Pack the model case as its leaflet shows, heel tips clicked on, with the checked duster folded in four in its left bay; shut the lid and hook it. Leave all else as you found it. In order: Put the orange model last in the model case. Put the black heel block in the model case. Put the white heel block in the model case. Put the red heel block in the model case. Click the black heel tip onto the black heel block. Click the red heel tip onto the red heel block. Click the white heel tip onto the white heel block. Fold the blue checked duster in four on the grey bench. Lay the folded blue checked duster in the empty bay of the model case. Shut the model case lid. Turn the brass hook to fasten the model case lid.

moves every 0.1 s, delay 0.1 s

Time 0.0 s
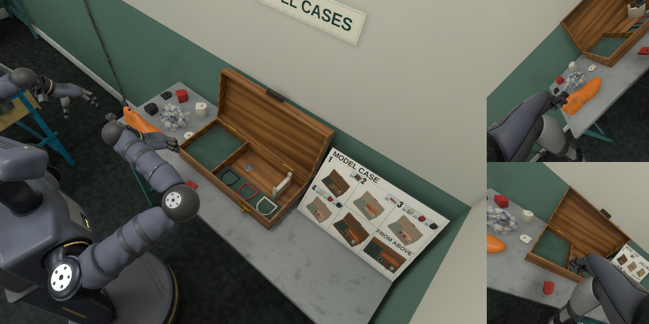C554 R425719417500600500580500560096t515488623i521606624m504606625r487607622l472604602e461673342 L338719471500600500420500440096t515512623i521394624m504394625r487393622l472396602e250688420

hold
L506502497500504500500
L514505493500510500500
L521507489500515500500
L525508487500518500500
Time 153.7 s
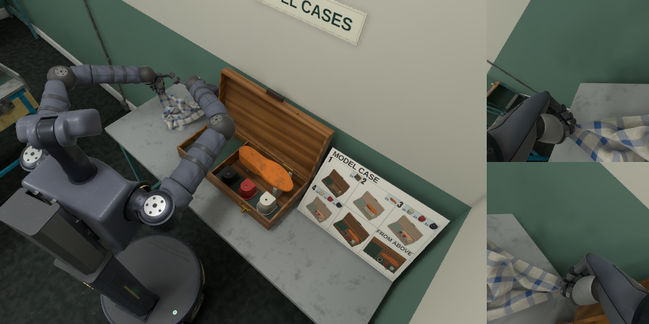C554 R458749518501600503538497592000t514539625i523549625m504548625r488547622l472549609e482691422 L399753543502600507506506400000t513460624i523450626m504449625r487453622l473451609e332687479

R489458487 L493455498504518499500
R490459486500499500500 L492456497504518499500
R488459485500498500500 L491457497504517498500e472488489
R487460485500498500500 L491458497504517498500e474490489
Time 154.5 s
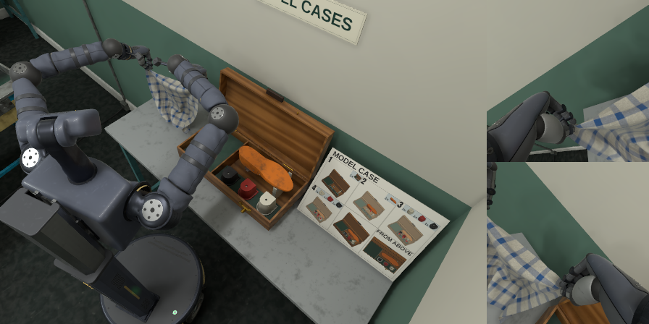C554 R448715505502600505534494594000t514539625i523549625m504548625r488547622l472549609e485671413 L393717541511598516456519412000t513460624i523450626m504449625r487453622l473451609e308676471

R482473480500498500500e498482490 L490470496504517499500
R483476481501498500500e497482490 L490473497504517499500
R484480482 L490477497503515499500
R486485485500499500500i497490496 L492482497502512499500
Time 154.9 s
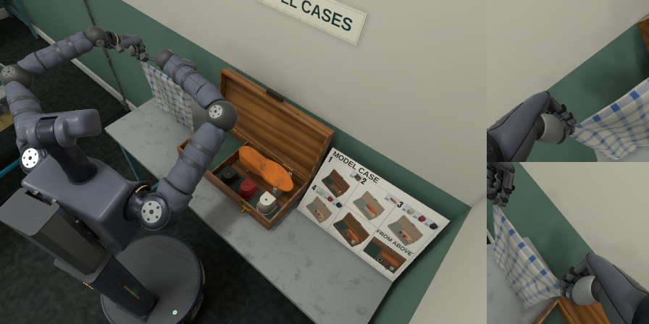C554 R440704497502600507531493595000t514539625i523549625m504548625r488547622l472549609e484664409 L388705539517597518436525427000t513460624i523450626m504448625r487453622l473451609e301677468

R489490488 L494487498502509499500
R494495494 L497494500501505500500
L499498500
R501500500
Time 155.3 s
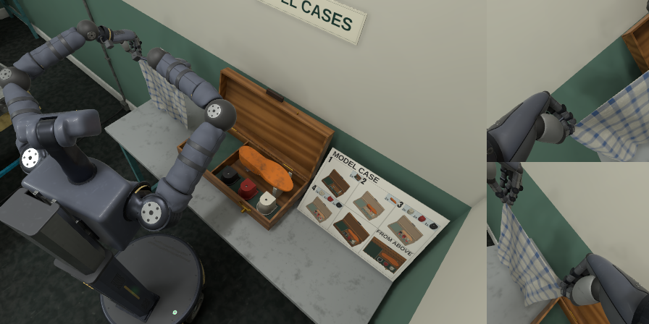C554 R436701493502600507531493595000t513539625i520549625m504548625r488547622l472549609e484661407 L386700539520596518429527435000t513460624i523450626m504448625r487453622l473451609e298679467

hold
L500500500
hold
R500499499
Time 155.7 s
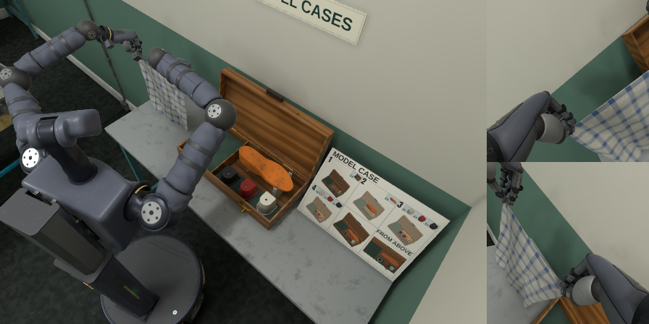C554 R437701493502600506531493595000t513539625i520549625m504548625r488547622l472549609e484661407 L386700539520596518429527435000t513460624i523450626m504448625r487453622l473451609e298679467

hold
R500499499
R500499499
hold
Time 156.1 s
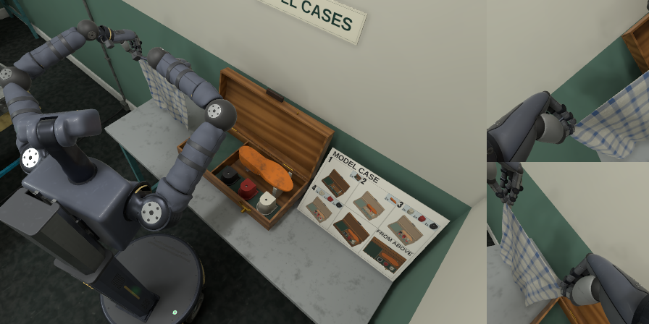C554 R437700493502600506531493595000t513539625i520549625m504548625r488547622l472549609e484661407 L386700539520596518429527435000t513460624i523450626m504448625r487453622l473451609e298679467

hold
hold
hold
hold
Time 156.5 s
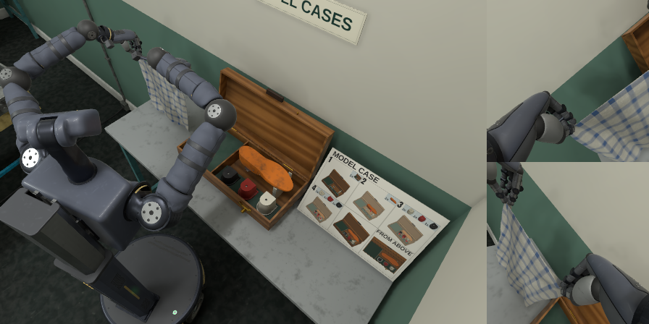C554 R436700493502600506531493595000t513539625i520549625m504548625r488547622l472549609e484661407 L386700539520596518429527435000t513460624i523450626m504448625r487453622l473451609e298679467

hold
hold
hold
hold
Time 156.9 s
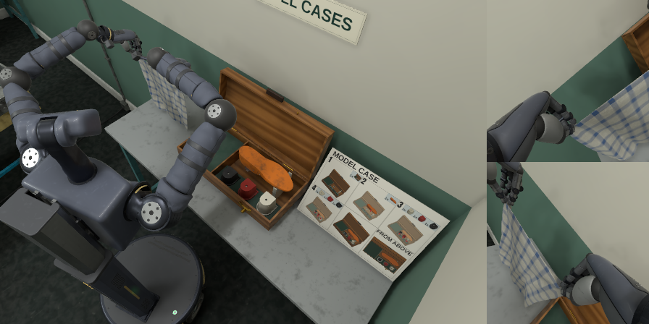C554 R436700493502600506531493595000t513539625i520549625m504548625r488547622l472549609e484661407 L386700539520596518429527435000t513460624i523450626m504448625r487453622l473451609e298679467

hold
hold
hold
hold
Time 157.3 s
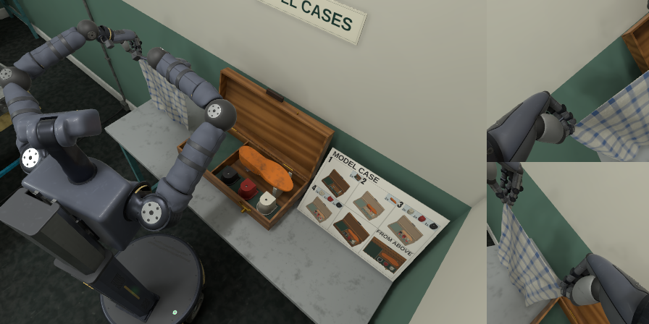C554 R436700493502600506531493595000t513539625i520549625m504548625r488547622l472549609e484661407 L386700539520596518429527435000t513460624i523450626m504448625r487453622l473451609e298679467

hold
hold
hold
hold
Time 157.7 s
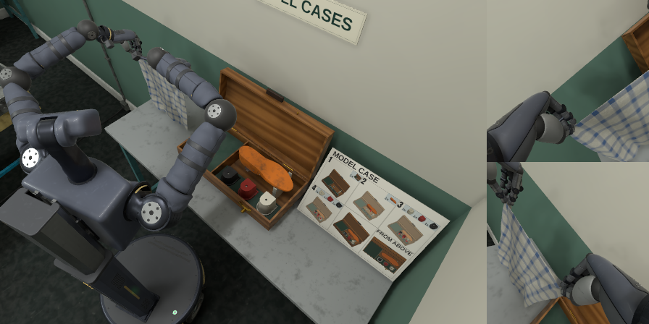C554 R436700493502600506531493595000t513539625i520549625m504548625r488547622l472549609e484661407 L386700539520596518429527435000t513460624i523450626m504448625r487453622l473451609e298679467

hold
hold
hold
hold
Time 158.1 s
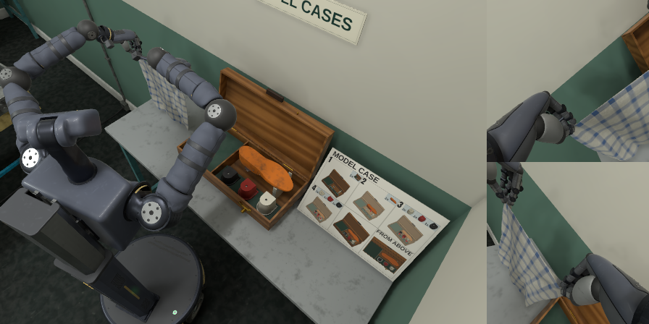C554 R436700493502600506531493595000t513539625i520549625m504548625r488547622l472549609e484661407 L386700539520596518429527435000t513460624i523450626m504448625r487453622l473451609e298679467

hold
hold
R498507496 L497507497
R494516493 L494516494499501502500
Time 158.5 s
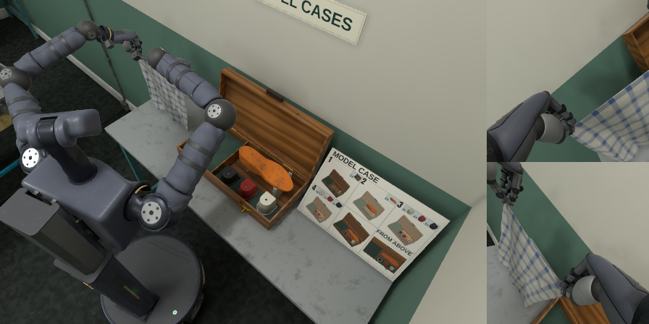C554 R436701493502600507531493595000t513539625i520549625m504548625r488547622l472549609e484661407 L386700539520596518429527435000t513460624i523450626m504448625r487453622l473451609e298679467

R490522489 L490522490498501503500
R487524485 L486524486497500503500e484505492
R483521480 L482521481497500502500
R479517477e497496499 L479516477498500502500
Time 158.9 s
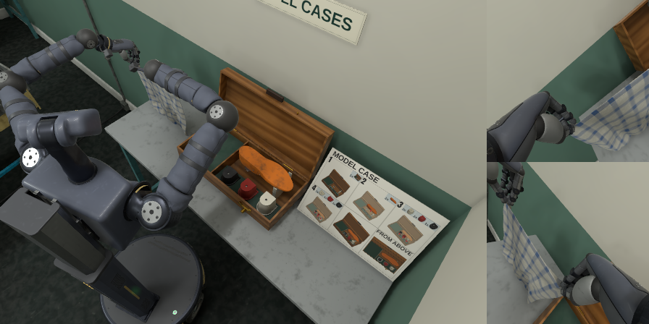C554 R432710487502600507531493595000t513539625i520549625m504548625r488547622l472549609e485662407 L381710534516598515428522434000t513460624i523450626m504448625r487453622l473451609e293681465

R477514475e495494500 L477514476498500502500
R477514475e494496502 L477514476498500502500
R478515476e493497503 L478516477498500502500
R480517477e492498504 L478517477498500502500
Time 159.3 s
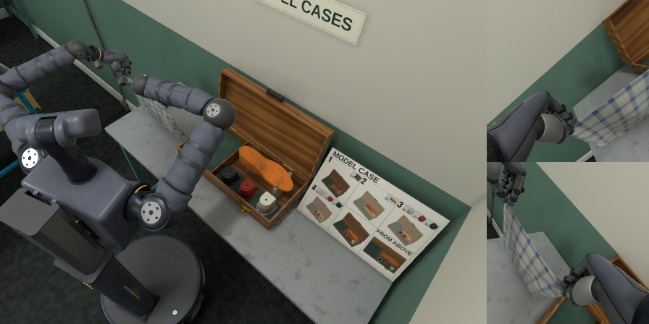C554 R422717477502600507531493595000t513539625i520549625m504548625r488547622l472549609e483661408 L372716523514598512427518434000t513460624i523450626m504448625r487453622l473451609e283686459

R480518478499500500500e491499506 L479518478498500503500
R480520478e490501508 L480520479498500503500
R481522479498499501500e490502509 L481522480497500503500
R482523480 L481523480497500503500
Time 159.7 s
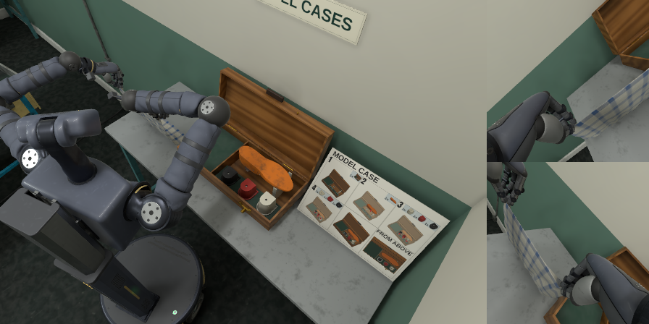C554 R413725467502600506531494595000t514539625i520549625m504548625r488547622l472549609e479660410 L363725514510599510427514433000t513460624i523450626m504448625r487453622l473451609e275692451

R482524481498500500500 L481523481497500503500
R482524480498500500500 L481524481497500503500
R482524480498500501500 L482524481497500503500
R483524481 L482524481497500504500
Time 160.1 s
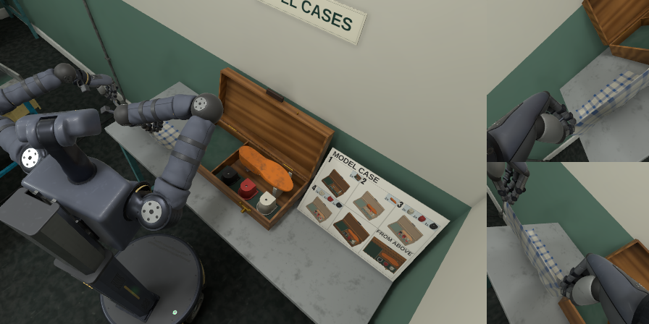C554 R405735459501600504530496595000t513539625i520549625m504548625r488547622l472549609e473662415 L355735505506600505427508433000t513460624i523450626m504448625r487453622l473451609e268698444

R483523481498500500500 L483523482497501504500
R484521482 L483521483498501503500
R486519484 L485519485498500502500
R489515488499500501500 L488515488498500502500
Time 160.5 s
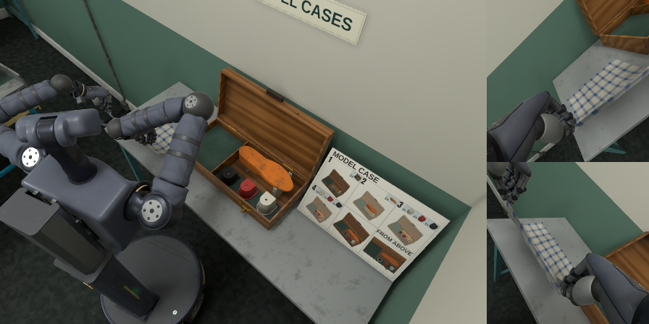C554 R398745451501600501530498595000t513539625i520549625m504548625r488547622l472549609e466666421 L348745497502600502426503433000t513460624i523450626m504448625r487453622l473451609e264704437

R494508493e496509506 L494508494
hold
L500500500
hold
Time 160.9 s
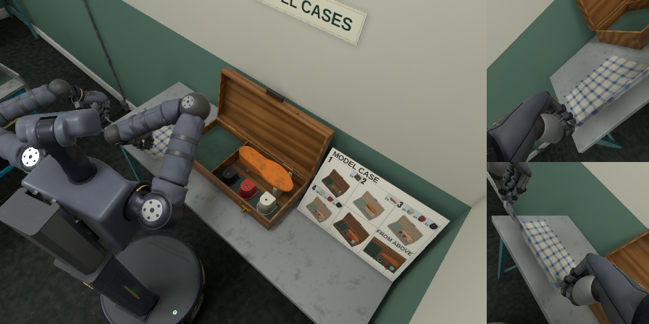C554 R396748449500600501530499595000t513539625i520549625m504548625r488547622l472549609e463669423 L346748495501600501426501433000t513460624i523450626m504448625r487453622l473451609e262706433

hold
hold
hold
hold
R508501510 L507501510
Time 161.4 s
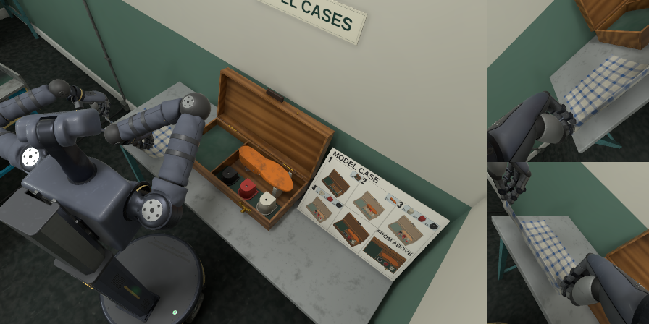C554 R396748449500600501530499595000t513539625i520549625m504548625r488547622l472549609e463669423 L346748495501600500426501433000t513460624i523450626m504448625r487453622l473451609e262706433

R516503520 L514503520500499500500
R522505527499499500500 L520506527
R524506530 L522508529
R524508530e518508495 L522509529e522484530
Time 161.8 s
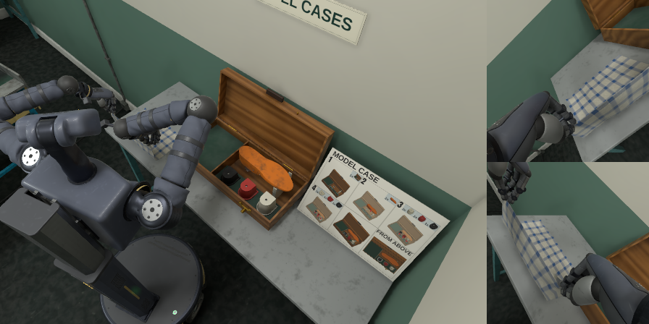C554 R402749457500600500530500595000t513539625i520549625m504548625r488547622l472549609e468671422 L352750504500600500426500432000t513460624i523450626m504448625r487453622l473451609e266702441

R523512528e516508496 L521512527
R523516526 L521515526
R523519525 L521519524500499500500
R523522524 L521521523
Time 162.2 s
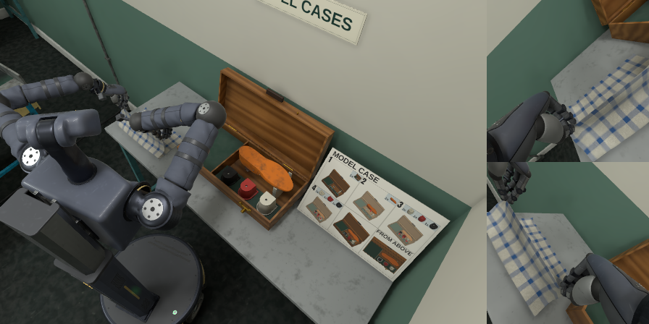C554 R412755469500600500530500595000t513539625i520549625m504548625r488547622l472549609e475675421 L361755515500600500426500432000t513460624i523450626m504448625r487453622l473451609e276696453

R523524523 L521522523
R522525523e508516501 L520523522
R520526521 L518524520
R514526515 L513526515
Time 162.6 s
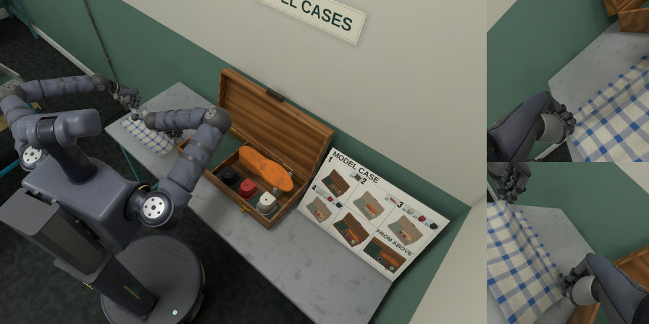C554 R421765479500600500530500595000t513539625i520549625m504548625r488547622l472549609e479683421 L370765525500600500427500432000t513460624i523450626m504448625r487453622l473451609e287695464

R508527508e505524503 L507526508
R503523502e506527502 L501522502
R500517499e503522502 L498517499
R499510498e501510501 L498509498
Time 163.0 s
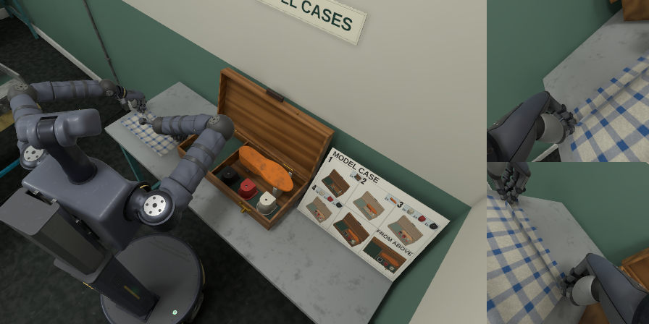C554 R423775482500600500530500596000t514540625i520549625m504549625r488547622l472549609e481692423 L373775528500600500427500432000t513460624i523450626m504448625r487453622l473451609e293699468

hold
L499501500
hold
Rt503518493 Lt503482493m501505498
R501502500t503510496i500497499m500502500r499506501l498506501 L500501501t503491496i498503498m500499499r499494501l498494501
R501503500t502494499i501512501m500514501r500512500l498515501 Lt502506499i499489500m500488500r499483501l498485501
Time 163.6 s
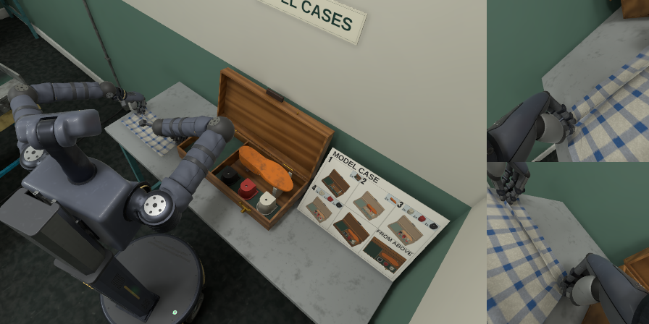C554 R423776482500600500530500595000t514540625i520549625m504549625r488547622l472549609e481695423 L372777527500600500427500432000t513460624i523450625m504448625r487453622l473451609e293699468

R501503501t501483500i500521501m500519500r499521500l499522500 L501501502t502517500i500481500m500483500r500479501l499479500
R502502502t501481500i500522499m500517499r500516500 L502501502t501520501i499479500m500482501r500480500l501483500
R501500503i500519498m500514500r501511499 L503500502i499484500m500488501r501490499l501491499
R501500503t500494500i500513498m500507500r501507499l502506499 L503500501t500508500i498490499m500492500r501495499l501494499
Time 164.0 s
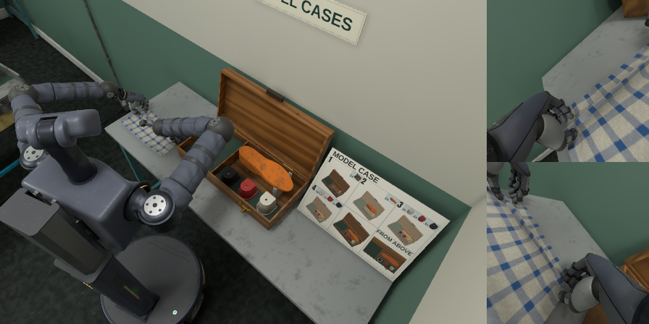C554 R423777482500600500530500596024t515527624i521566626m504566625r487566622l471569610e481695423 L373777528500600500427500432024t515473624i522434625m504433625r487432623l471431610e294700469

R501501503t500499500i500504499 L502501501t500504500i499494499m501494500
R501500502i500497501r500503500 L502501502t500503500i500499500
R500500502 L502500502i501503501m500498500
R501499503t500506499i500500501m500499500r500498500l500497500 L502499502t500493500i501501501m500501500r500502500l500501500
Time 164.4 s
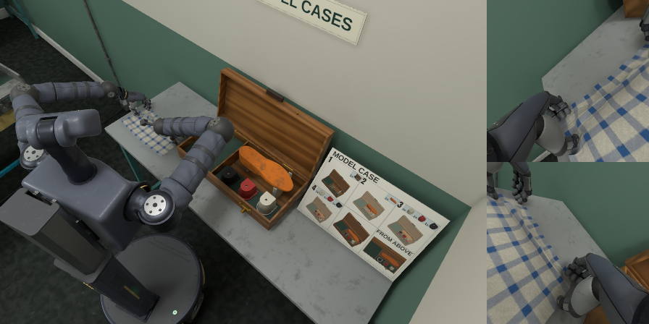C554 R424777484500600500530500596038t515521624i521576624m504572625r488573621l473575609e481695423 L373777529500600500427500432042t515480624i520423625m504425625r488427622l472426609e295700469

R500496502t501513498i500498500m500497500r500497500 L502496501t501485498i500503500m500504500
R500491500t502518496i500495499m500496499 L501491500t502480496i500506499m500506499
R500485499t500495501i500498500m500501500r500502500l500502500 L500484500t501485496i500507499m500506499r500502500l500502500e498491498
R500479500 L500479500t499511501i500500501m499500500r500498500l500499500
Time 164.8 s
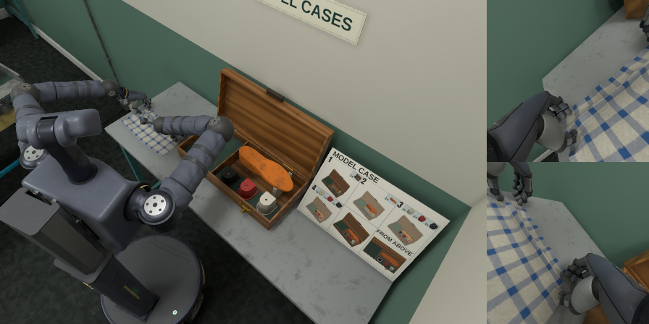C554 R424775484500600500530500595023t516533622i521572625m504570625r488570621l473572609e481694423 L374775529500600500427500432025t516468623i521428625m504428625r488429622l472427609e295699469

R500475500m500503501 L500475499t499516503i500497501m500498501
R501474500e502482495 L500474499m500497501
R500479500 L500480500
R500486500t500499500 L500487500
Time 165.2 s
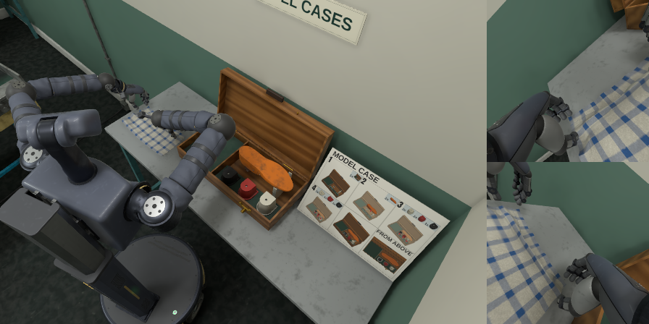C554 R424765484500600500530500595035t515522624i521572625m504572625r488573621l473575609e482688421 L374765529500600500427500432034t515477624i521428626m504428625r488427622l472426609e293695468

L500494500
R500499500
hold
hold
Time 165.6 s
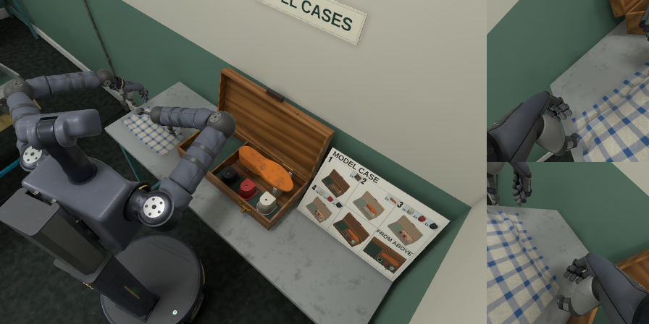C554 R424762484500600500530500595036t515522624i521572625m504572625r488573621l473575609e482686421 L374762529500600500427500432036t515479624i521428626m504428625r488427622l472426609e293694468

R497500503500495500500t500491500i500509500m500509500r500508500l500507500 L501500495500506500500t500508500i500492500m500492500r500492500l501491500
R493500507500491500500t500489500i500511500m500511500r500511500l500509500 L502500489500512500500t500511500i500489500m500489500r500489500
R491500509500488500500 L503500485500516500500
R490500509501487500500 L503501484500517500500l500495500
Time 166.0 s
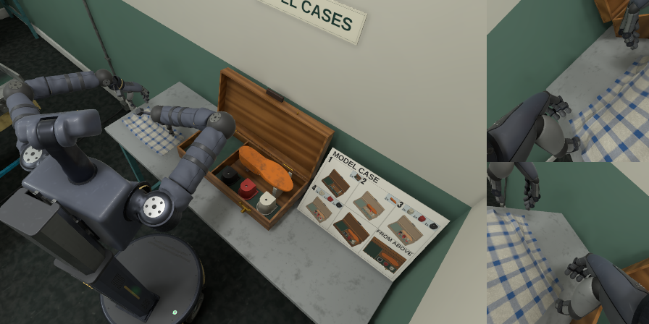C554 R422762486500600500521500598053t515513624i521581625m504581625r488582621l473582609e482687421 L375762526500600500420500441052t515486624i521419626m504419625r488419622l473418609e292695467

R489500510501486500500l499503500 L503500484500518500500
R489500511500486501500e497500502 L503500484500518499500l500498500
R489500510500486501500 L503501484500518499500
R490500510501486500500 L503501484500518500500
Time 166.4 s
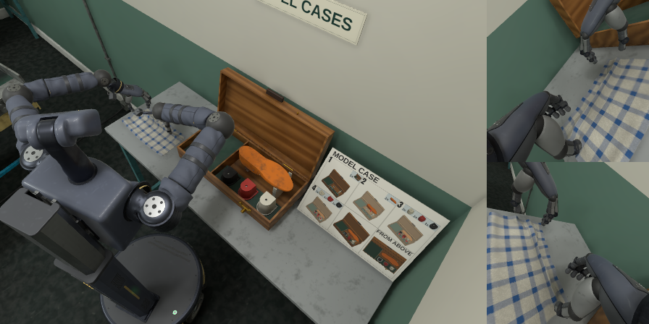C554 R417762491500600500500500600058t515511624i521583625m504583625r488584621l472586609e481688422 L376762519501600500407501464058t515489624i521417626m504417625r488416622l473414609e290698466

R489501510501486500500 L503500484500518500500e501503501
R489500511501486500500 L503500484499518500500e503501502
R490500510500487500500 L503500484499518500500
R491500509500488501500 L503500483500518500500
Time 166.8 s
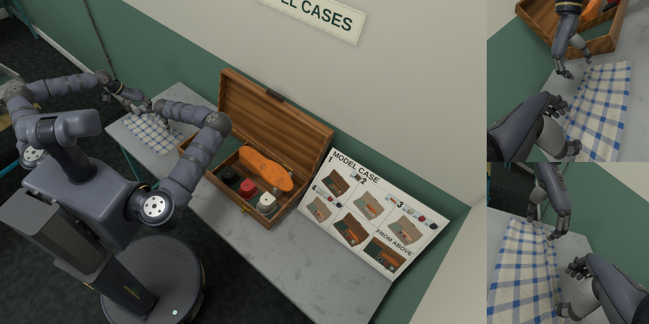C554 R413762495500600501479499598058t515511624i521583625m504583625r488584621l472586609e479689423 L377762512501600500400501490058t515490624i521417626m504417625r488416622l473414609e290699466

R491500509501488501500 L503500483500518499500
R491501509501488500500 L503501483500517500500
R490500509500488500500 L503501484500517500500
R490500509500487500500 L503500484500518500500
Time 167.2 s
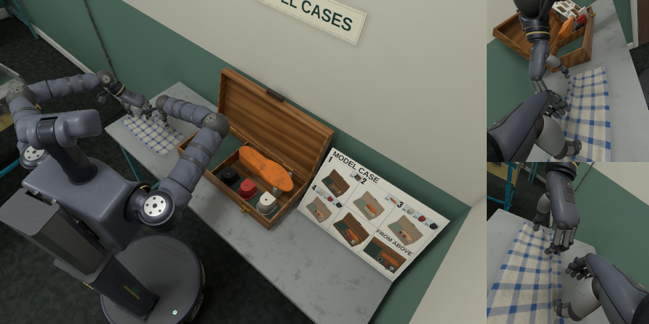C554 R409762499500600501462499593058t515511624i521583625m504583625r488584621l472586609e477692425 L379762505501600500401501516058t515490624i521417626m504417625r488416622l473414609e291701467

R491501509501487500500 L503501484499518500500
R491501509501487500500 L503501484499518500500e507499504
R490501510500487501500 L503502484500518500500
R490503510500487501500 L503503484500517500500
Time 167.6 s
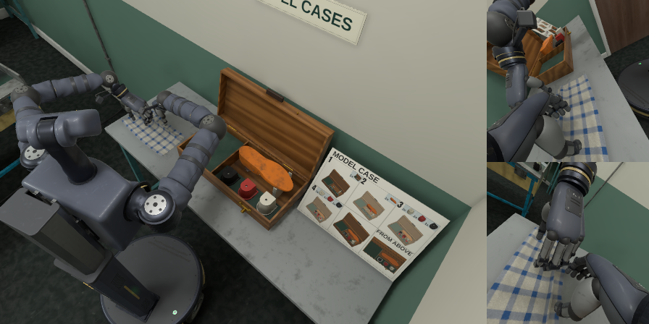C554 R404763503499600501445498583058t515511624i521583625m504583625r488584621l472586609e474697427 L380763498501600499409502542058t515490624i521417626m504417625r488416622l473414609e294702469

R489506510500486500500 L503505484500517500500
R490508510501487500500 L503507485499516500500
R492512507501489500500 L502512488499513500500
R495515505501493500500 L502515492500509500500
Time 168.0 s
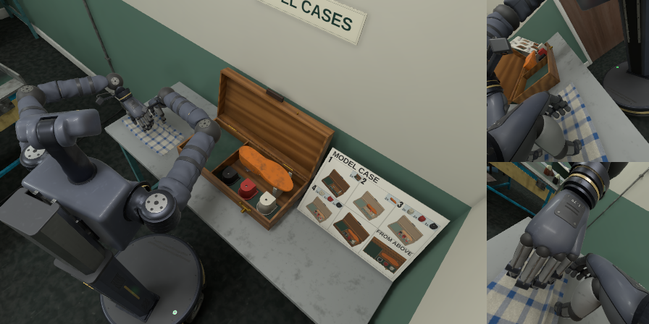C554 R400765507498600501430498571058t515511624i521583625m504583625r488584621l472586609e469705430 L381765492501600499422502563058t515490624i521417626m504417625r488416622l473414609e297703471

R497510503500496500500 L501511495500505500500
R499503501
hold
R500500499
